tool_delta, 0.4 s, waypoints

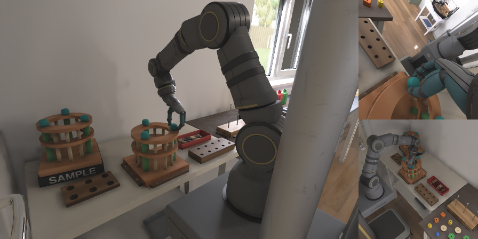R -10 271 678, -16 98 13, 75 21 -63, 23, tips 12 19 104, 21 55 105, 5 55 105. Base. Camera 442, 1 34 94, 100 -3 0

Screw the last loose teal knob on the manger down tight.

R502500500500486433505t500499500i500503500m500503500 B500500500
